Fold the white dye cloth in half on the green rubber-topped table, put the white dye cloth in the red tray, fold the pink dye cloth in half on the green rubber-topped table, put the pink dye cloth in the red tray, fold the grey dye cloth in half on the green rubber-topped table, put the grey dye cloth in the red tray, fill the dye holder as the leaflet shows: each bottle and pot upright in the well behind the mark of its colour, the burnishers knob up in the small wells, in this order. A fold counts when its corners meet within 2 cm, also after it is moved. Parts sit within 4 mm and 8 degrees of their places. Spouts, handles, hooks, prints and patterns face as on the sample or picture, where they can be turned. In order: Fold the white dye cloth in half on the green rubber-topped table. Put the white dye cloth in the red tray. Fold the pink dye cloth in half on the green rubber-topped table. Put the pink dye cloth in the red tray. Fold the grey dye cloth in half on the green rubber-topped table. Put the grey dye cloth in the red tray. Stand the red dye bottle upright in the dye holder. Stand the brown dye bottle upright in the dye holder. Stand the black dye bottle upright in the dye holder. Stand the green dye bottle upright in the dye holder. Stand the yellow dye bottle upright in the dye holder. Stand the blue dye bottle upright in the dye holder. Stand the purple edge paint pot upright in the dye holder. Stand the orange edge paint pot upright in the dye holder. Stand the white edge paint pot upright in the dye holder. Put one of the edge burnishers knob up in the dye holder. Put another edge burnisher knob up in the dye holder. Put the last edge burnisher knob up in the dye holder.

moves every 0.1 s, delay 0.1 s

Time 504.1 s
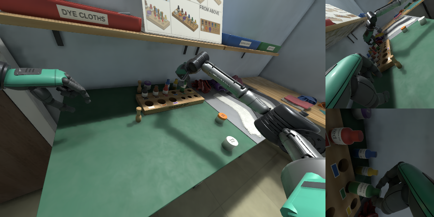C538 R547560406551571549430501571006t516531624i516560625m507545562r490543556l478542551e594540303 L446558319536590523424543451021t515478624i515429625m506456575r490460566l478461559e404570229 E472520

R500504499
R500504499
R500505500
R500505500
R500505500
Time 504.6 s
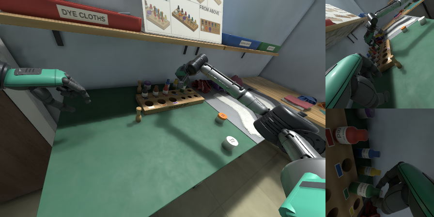C538 R547563406551571549430502571006t516531624i516560625m507545562r490543556l478542551e594541303 L446558319536590523424543451021t515478624i515429625m506456575r490460566l478461559e404570229 E472520

R500504499
R500505499
R500505500
R500505500
R500504499
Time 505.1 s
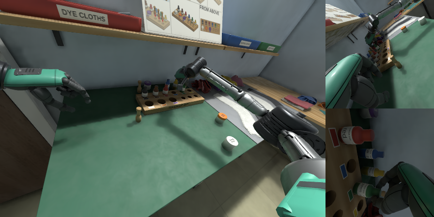C538 R547566406551571549430501571006t516531624i516560625m507545562r490543556l478542551e594541303 L446558319536590523424543451021t515478624i515429625m506456575r490460566l478461559e404570229 E472520

R500503499
R500502500
R500502500
R500502500499500500500
R500499500500500500500
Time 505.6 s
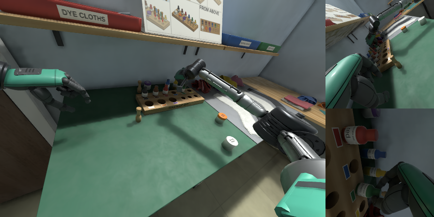C538 R547568406551571549430501571006t515531624i516560625m507545562r490543556l478542551e594542303 L446558319536590523424543451021t515478624i515429625m506456575r490460566l478461559e404570229 E472520

R500499500500500500500
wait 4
Rt501508498i501493498
Rt500503499i500498499
Rt500499500i500501500
Rt500498500i500501500
Rt500498500i500502500
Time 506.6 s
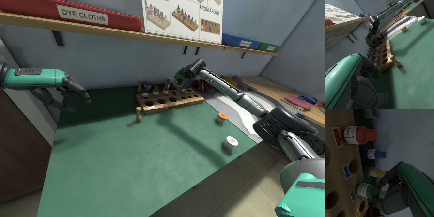C538 R547567406551571549430502571008t515530624i516561625m507545562r490543556l478542551e594542303 L446558319536590523424543451021t515478624i515429625m506456575r490460566l478461559e404570229 E472520

Rt500498500i500502500
Rt500495500i500506500m500500502r500499501l500499501
Rt500494500i500507500m500498506r500499502l500500503
Ri499507500m500498507r500498506l500499504
Rm499498508r500499504l501498506
Rm499500506r500498506
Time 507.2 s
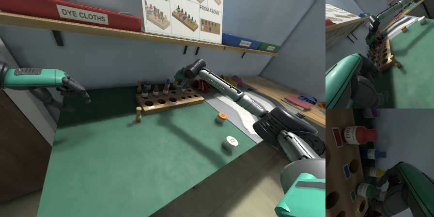C538 R547567406551571549430502571018t515523624i515570625m507543568r490542560l478541554e594542303 L446558319536590523424543451021t515478624i515429625m506456575r490460566l478461559e404570229 E472520

Rr500499505l500499502
Rl500500502
Rm500500502
Rr500500501
hold
R500498500l501499501
R500495500
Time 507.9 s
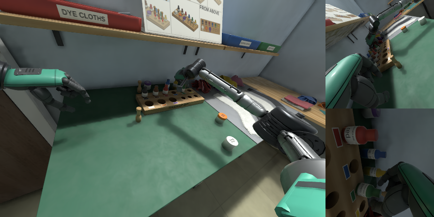C538 R547567406551571549430502571019t515523624i515571625m506543574r490540566l478540559e594542303 L446558319536590523424543451021t515478624i515429625m506456575r490460566l478461559e404570229 E472520

R500491499
R500488499
R500487500
R500487500
R499491502500499500500t500505500i500495500m500501499r500500499l500500499
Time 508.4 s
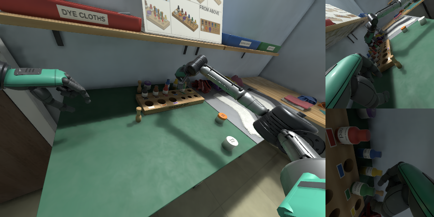C538 R547563406551571549430502571019t515523624i515571625m506543574r490540566l479539560e593541303 L446558319536590523424543451021t515478624i515429625m506456575r490460566l478461559e404570229 E472520

R497496504500497500500t500499500i500500501m500501500r500500501l500501500
R495500509500496500500i500501500r500500501
R493500513501497500500m500500501
R491500516501496501500
R491500517501496501500i500501500r500500499l500499500
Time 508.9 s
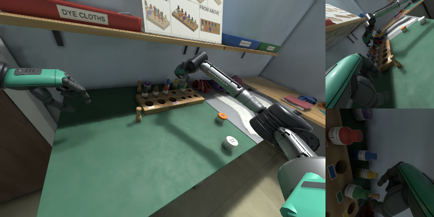C538 R544561411548571551426501568020t515522624i515571625m506544574r490540567l479540560e589541306 L446558319536590523424543451021t515478624i515429625m506456575r490460566l478461559e404570229 E472520

R491500516501497500500
R492500515501498500500
R493502514
R494504513
R495505511
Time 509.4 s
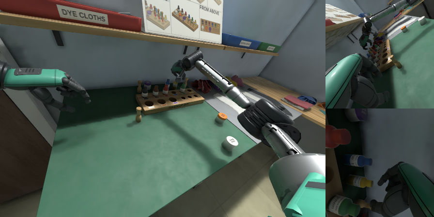C538 R540562419546571554424500564021t515522624i515572625m506544574r490540566l478539560e581541310 L446558319536590523424543451021t515478624i515429625m506456575r490460566l478461559e404570229 E472520

R496505509
R496504507
R497503505
R498502504
R499501502
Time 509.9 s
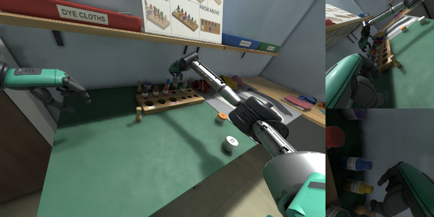C538 R538564423546571554424500565021t515522624i515572625m506544574r490540566l478539560e576541311 L446558319536590523424543451021t515478624i515429625m506456575r490460566l478461559e404570229 E472520

R500500501
R500500500
hold
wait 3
R501500500
R501502500
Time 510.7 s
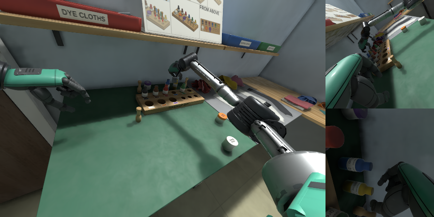C538 R538565424546571554424500564021t515522624i515572625m506544574r490540566l478539560e576541311 L446558319536590523424543451021t515478624i515429625m506456575r490460566l478461559e404570229 E472520

R500503500
R500504500
R500505500
R500506499
R500506499
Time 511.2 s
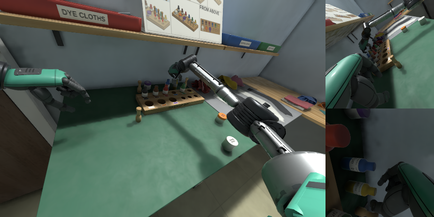C538 R538567424546571554424500565021t515522624i515572625m506544574r490540566l478539560e576542311 L446558319536590523424543451021t515478624i515429625m506456575r490460566l478461559e404570229 E472520

R500505500
R501504500
R500503500
R500502500
R500501500
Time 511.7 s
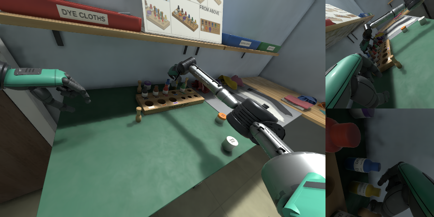C538 R538570424546571554424500564021t515522624i515572625m506544574r490540566l478539560e576543311 L446558319536590523424543451021t515478624i515429625m506456575r490460566l478461559e404570229 E472520

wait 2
Ri500499500
Rt500506500i500494500
Rt500511500i500489500
Ri500489500
Rt500509500
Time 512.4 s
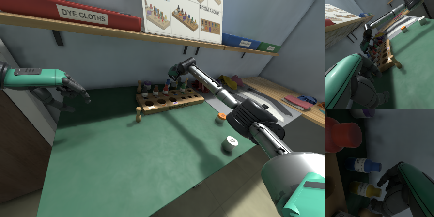C538 R538570424546571554424500564010t515529624i515565625m506543574r490540566l478539560e576543311 L446558319536590523424543451021t515478624i515429625m506456575r490460566l478461559e404570229 E472520

Rt500502500i501495500
Ri500496499
Rt500504498i501492497m500500497r500500498l501501498
Rt501509497i501490496r500500497
Rt501510497m500500497l501501497
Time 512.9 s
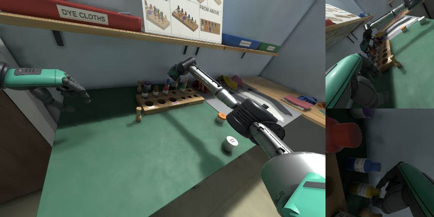C538 R538570424546571554424500564006t515530624i516560625m506544573r490540565l479539559e576543311 L446558319536590523424543451021t515478624i515429625m506456575r490460566l478461559e404570229 E472520

Rt501512497i501491498m500500497r500500497
Rm500500497r500500497l500500498
Rm500500497l500500498
Rt501510497i502489496m500500497r500500497l500500498
hold
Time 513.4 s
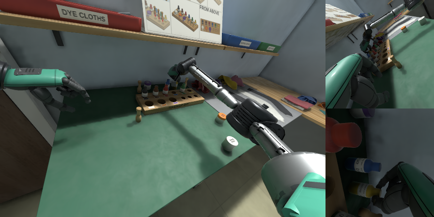C538 R538570424546571554424500564005t515532624i515560626m506544569r490540561l479540555e576543311 L446558319536590523424543451021t515478624i515429625m506456575r490460566l478461559e404570229 E472520

Rm500500497r500501497l500501498
R500499499
R500497499i501491497m500500497r500501498l500501498
R501494499
R502491499
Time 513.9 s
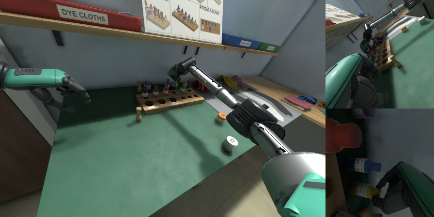C538 R538570424546571554424500564006t515531624i516560625m506544565r490541558l478541553e576543311 L446558319536590523424543451021t515478624i515429625m506456575r490460566l478461559e404570229 E472520

R503489498500499500500m500501498r499501499l500501499
R505488497500497500500
R508487497500496500500
R510488497500496500500t502511497r500502499
R512488497500496500500
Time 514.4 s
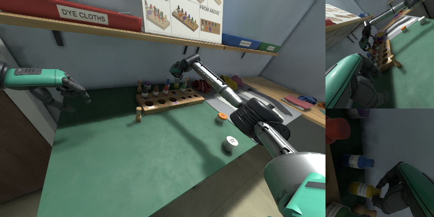C538 R540564423544571556421500561006t515531624i516560625m507545562r490542556l478542551e580541310 L446558319536590523424543451021t515478624i515429625m506456575r490460566l478461559e404570229 E472520

R513490497500496500500e513494496
R514492497500496500500
R513494496
R513495496
R514496496
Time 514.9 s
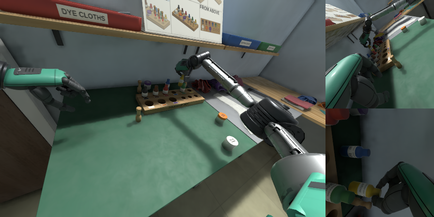C538 R547560421540571558418500557006t516531624i516560625m507545562r490543556l478542551e586539307 L446558319536590523424543451021t515478624i515429625m506456575r490460566l478461559e404570229 E472520

R514497495
R515497495
R514498494
R514499493499501500500
R513499492500502500500
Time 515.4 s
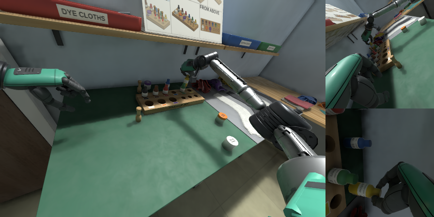C538 R554558419540571558418500557006t516531624i516560625m507545562r490543556l478542551e591539305 L446558319536590523424543451021t515478624i515429625m506456575r490460566l478461559e404570229 E472520

R511499492500503500500
R510501492500503500500
R508502492
R507501493500502500500
R505500494
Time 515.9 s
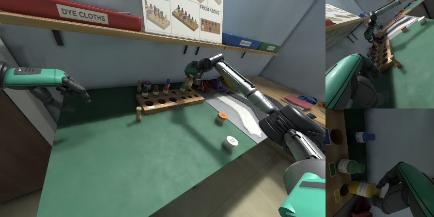C538 R560559415543571557420500560006t516531624i516560625m507545562r490543556l478542551e597539301 L446558319536590523424543451021t515478624i515429625m506456575r490460566l478461559e404570229 E472520

R503501496499501500500
R502501497
R501500498500501500500
hold
hold
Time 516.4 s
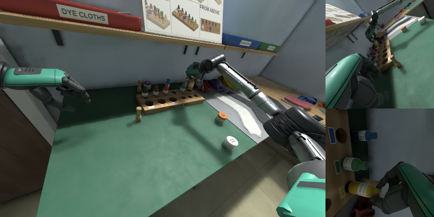C538 R561560413544571555421500561006t516531624i516560625m507545562r490543556l478542551e599539300 L446558319536590523424543451021t515478624i515429625m506456575r490460566l478461559e404570229 E472520

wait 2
R500499500
hold
R501500500
R501502500
R501503500499500499500t500511497
R500504500
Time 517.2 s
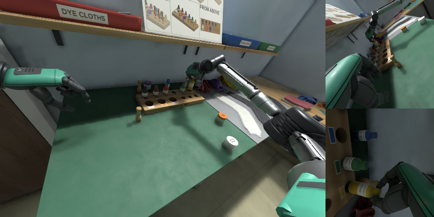C538 R561560413544571556421500562006t516531624i516560625m507545562r490543556l478542551e599539300 L446558319536590523424543451021t515478624i515429625m506456575r490460566l478461559e404570229 E472520

R500504500
R500505500
R501505500
R500505500
R500505500
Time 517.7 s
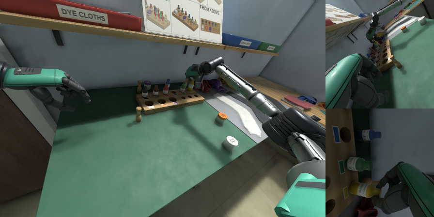C538 R561563413544571555421502562006t515532624i516560625m507545562r490543556l478542551e598540300 L446558319536590523424543451021t515478624i515429625m506456575r490460566l478461559e404570229 E472520

R500505499
R500505499
R500505499
R500505500
R500504500
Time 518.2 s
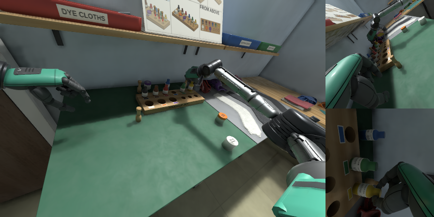C538 R561566413544571555421502562006t515532624i516560625m507545562r490543556l478542551e598540300 L446558319536590523424543451021t515478624i515429625m506456575r490460566l478461559e404570229 E472520

R500503500
R500503499
R500502499
hold
R500501500
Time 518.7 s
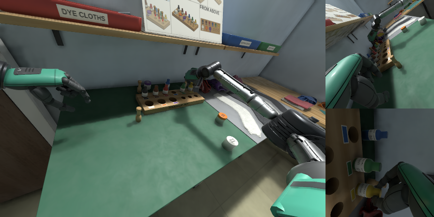C538 R561567413544571555421501562006t515532624i516560625m507545562r490543556l478542551e599541299 L446558319536590523424543451021t515478624i515429625m506456575r490460566l478461559e404570229 E472520

hold
hold
R500500500
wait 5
Rt501505499i501495499
Rt501500500i500499500
Rt500499500i500501500
Rt500498500i500501500
Rt500498500i500502500
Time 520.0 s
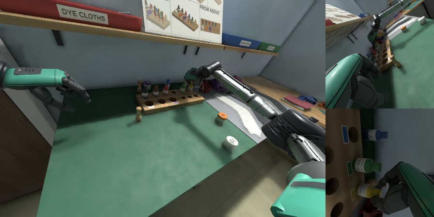C538 R561568413544571555421502562009t514529624i515562625m507545562r490543556l478542551e599541300 L446558319536590523424543451021t515478624i515429625m506456575r490460566l478461559e404570229 E472520

Rt500498500i500503500
Rt500493500i499509500m500499504r500498504l501498502
Rr500499503l500499503
Ri500506500m500499508r500498507l501498505
Rr500500504l500499504
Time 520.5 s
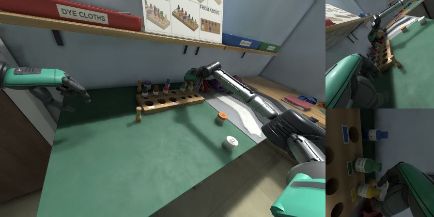C538 R561568413544571555421502562019t514523624i515571626m507544567r490542560l478541554e599541299 L446558319536590523424543451021t515478624i515429625m506456575r490460566l478461559e404570229 E472520

Rm500500506r500500504
Rt501500500m500499503r500500502l500500502
Rm500500502r500500502
Rm500500502l500500502
Rr500500502
Rr500499501l501500501
Rr500499501
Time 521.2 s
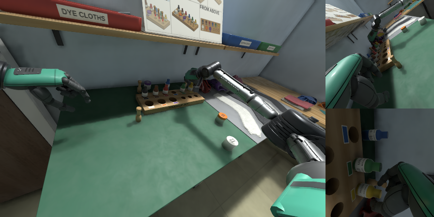C538 R561568413544571555421502562020t515522624i515571626m507543574r490541565l479540559e599541299 L446558319536590523424543451021t515478624i515429625m506456575r490460566l478461559e404570229 E472520

R500498500r500499501l501499501
R500496500
R500492499
R501487499
R501484499
R500484500
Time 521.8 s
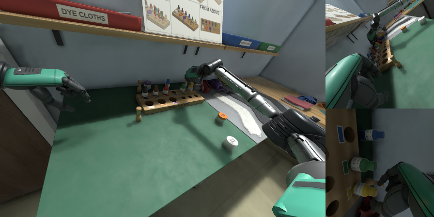C538 R562563413544571555421502562020t515522624i515571626m507543574r490540566l479539560e598540300 L446558319536590523424543451021t515478624i515429625m506456575r490460566l478461559e404570229 E472520

R498488499500499500500
R495493499501498500500
R489496498501498500500
R484497496500498500500
R479497495500497500500
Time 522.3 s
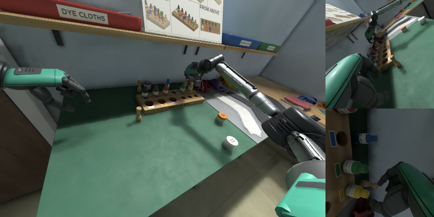C538 R557559412543571557420501559020t515522624i515571626m507543574r490540566l479539560e597540301 L446558319536590523424543451021t515478624i515429625m506456575r490460566l478461559e404570229 E472520

R476498495500497500500
R475499496500498501500t500499500i500501500
R474499496501498501500
R474499497501498500500
R477500498500498500500
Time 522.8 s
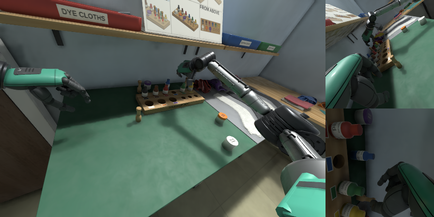C538 R544559410540570559417500556021t515522624i515572626m507543574r490540566l479539560e593541303 L446558319536590523424543451021t515478624i515429625m506456575r490460566l478461559e404570229 E472520

R479501500500498500500
R480502501
R479503502
R479504503
R480505504
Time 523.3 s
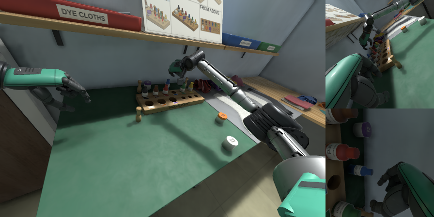C538 R533560411539570559416500554021t515521624i515572626m507543574r490540566l479539560e586542307 L446558319536590523424543451021t515478624i515429625m506456575r490460566l478461559e404570229 E472520

R482506506
R484506507e486499506
R487505507
R490505506
R493505506
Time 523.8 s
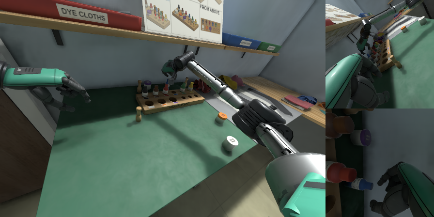C538 R525563415539570559416500554021t515521624i515572626m507543574r490540566l479539560e579542310 L446558319536590523424543451021t515478624i515429625m506456575r490460566l478461559e404570229 E472520

R495504505
R497502504
hold
hold
hold
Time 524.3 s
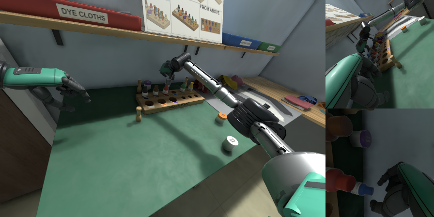C538 R523565417539570560416500554021t515521624i515572626m507543574r490540566l479539560e576543311 L446558319536590523424543451021t515478624i515429625m506456575r490460566l478461559e404570229 E472520

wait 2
R500500500
R500501500
R500502500
R501504500
R501505499
R500505499
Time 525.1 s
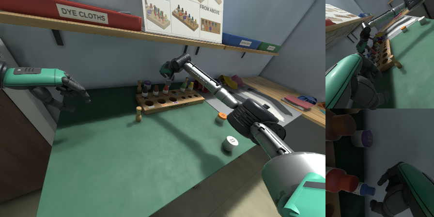C538 R524566417539570560416500554021t515521624i515572626m507543574r490540566l479539560e576543311 L446558319536590523424543451021t515478624i515429625m506456575r490460566l478461559e404570229 E472520

R500505500500500501500
R500505500
R500505500
R500504500
R500503499
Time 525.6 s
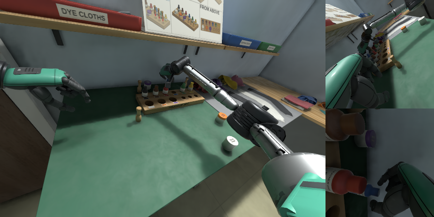C538 R524569417538571560416500554021t515521624i515572626m507543574r490540566l479539560e577545310 L446558319536590523424543451021t515478624i515429625m506456575r490460566l478461559e404570229 E472520

hold
R500500500
R500500500
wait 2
Rt500501501i500498500
Rt500507501i500492500
Rt500512500i500488500
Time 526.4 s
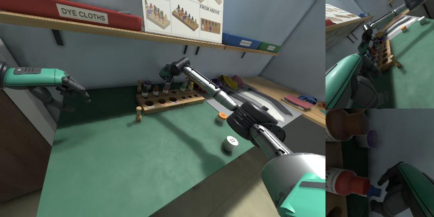C538 R524570417538571559416500554020t515522625i515571626m507543574r490540566l479539560e577545310 L446558319536590523424543451021t515478624i515429625m506456575r490460566l478461559e404570229 E472520

Rt500513500i500488500
Rt500505499i500495499r500500499l500500499
Rt501508497i501492497m500500497r500500497l500500498
Rt501512496i502489496l501500497
Rm500500497r500500497
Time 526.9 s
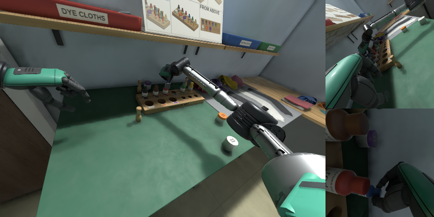C538 R524570417538571559416500554006t515532624i515561625m507544573r490540564l479539559e577545310 L446558319536590523424543451021t515478624i515429625m506456575r490460566l478461559e404570229 E472520

Rt501511497m500500497r500500497l501501497
Rm500500497r500500497
Rm500500497r500500497l500500498
Rm500500497r500500497l500500498
hold
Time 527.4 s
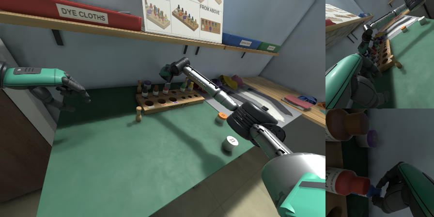C538 R524570417538571559416500554005t515532624i516561625m507544567r490540559l479539554e577545310 L446558319536590523424543451021t515478624i515429625m506456575r490460566l478461559e404570229 E472520

Rm500500497r500501497l500501498
R500498499
R500497499m500500497l500501498
R501494499
R501491498m500501498r499501499l500501499
R502488496
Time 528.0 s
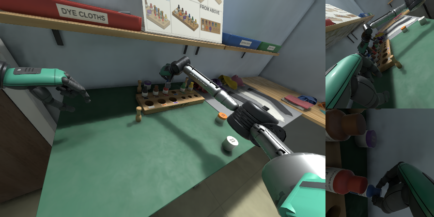C538 R524568416538571559416500554005t515532624i516561625m507544564r490541557l478541551e577544310 L446558319536590523424543451021t515478624i515429625m506456575r490460566l478461559e404570229 E472520

R503486494
R504486493r500502499
R505486492
R505487490499499500500
R505489489
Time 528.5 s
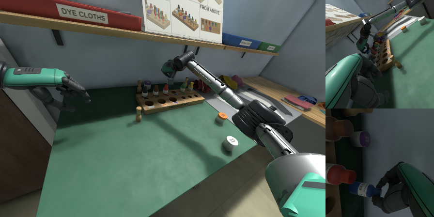C538 R525562413538571560416500554005t515532624i516561625m507545563r490543556l478541551e580543309 L446558319536590523424543451021t515478624i515429625m506456575r490460566l478461559e404570229 E472520

R506492489500501500500
R507495488500504499500
R508496487500505499500
R507497486500505500500
R507498486500506500500
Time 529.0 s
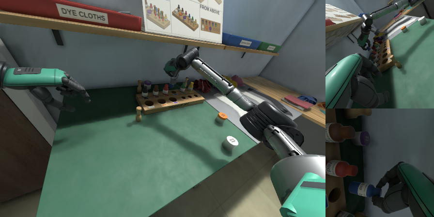C538 R529558407541571558418500558005t515532624i516561625m507545563r490543556l478541551e585542307 L446558319536590523424543451021t515478624i515429625m506456575r490460566l478461559e404570229 E472520

R507499487500506500500
R506500488500506500500
R505501489500506500500
R504501491500505500500
R504502493499504500500
